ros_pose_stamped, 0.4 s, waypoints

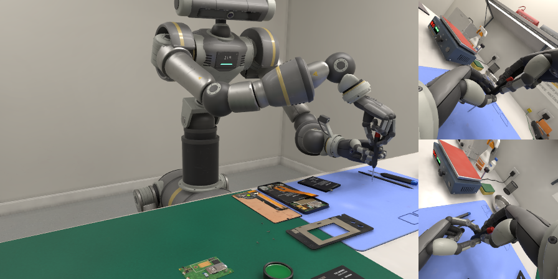R 765 108 113, -1 4 -100, 87 49 1, 4, tips 12 29 104, 20 47 105, 4 44 104, -8 34 49, -18 34 44. L 760 114 81, 87 -50 0, -50 -87 0, 6, tips 12 -29 105, 20 -47 105, 5 -48 105, -8 -37 47, -18 -35 43. Camera 1250 -619 298, -86 46 -23, 48 88 0
right_pose: {position: {x: 0.7653, y: 0.1084, z: 0.1131}, orientation: {x: -0.503, y: -0.864, z: -0.015, w: 0.016}}
right_gripper: {position: 0.0037}
right_thumb: {thumb_x: 0.0121, thumb_y: 0.0292, thumb_z: 0.1042}
right_index: {index_x: 0.0196, index_y: 0.0467, index_z: 0.1052}
right_middle: {middle_x: 0.0043, middle_y: 0.0444, middle_z: 0.1042}
right_ring: {ring_x: -0.0081, ring_y: 0.0336, ring_z: 0.0487}
right_little: {little_x: -0.0180, little_y: 0.0341, little_z: 0.0438}
left_pose: {position: {x: 0.7604, y: 0.1136, z: 0.0814}, orientation: {x: 0.682, y: -0.183, z: 0.684, w: 0.183}}
left_gripper: {position: 0.0063}
left_thumb: {thumb_x: 0.0124, thumb_y: -0.0286, thumb_z: 0.1050}
left_index: {index_x: 0.0198, index_y: -0.0473, index_z: 0.1053}
left_middle: {middle_x: 0.0052, middle_y: -0.0478, middle_z: 0.1050}
left_ring: {ring_x: -0.0082, ring_y: -0.0367, ring_z: 0.0468}
left_little: {little_x: -0.0184, little_y: -0.0348, little_z: 0.0432}

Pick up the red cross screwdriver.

right_pose: {position: {x: 0.7654, y: 0.1084, z: 0.1131}, orientation: {x: -0.503, y: -0.864, z: -0.014, w: 0.016}}
right_gripper: {position: 0.0000}
right_thumb: {thumb_x: 0.0143, thumb_y: 0.0430, thumb_z: 0.0990}
right_index: {index_x: 0.0179, index_y: 0.0385, index_z: 0.1021}
right_middle: {middle_x: 0.0044, middle_y: 0.0407, middle_z: 0.1027}
right_ring: {ring_x: -0.0081, ring_y: 0.0344, ring_z: 0.0481}
right_little: {little_x: -0.0177, little_y: 0.0340, little_z: 0.0438}
left_pose: {position: {x: 0.7605, y: 0.1134, z: 0.0818}, orientation: {x: 0.682, y: -0.184, z: 0.684, w: 0.183}}
left_gripper: {position: 0.0083}
left_thumb: {thumb_x: 0.0124, thumb_y: -0.0275, thumb_z: 0.1050}
left_index: {index_x: 0.0198, index_y: -0.0484, index_z: 0.1054}
left_middle: {middle_x: 0.0052, middle_y: -0.0488, middle_z: 0.1050}
left_ring: {ring_x: -0.0083, ring_y: -0.0360, ring_z: 0.0474}
left_little: {little_x: -0.0179, little_y: -0.0339, little_z: 0.0430}
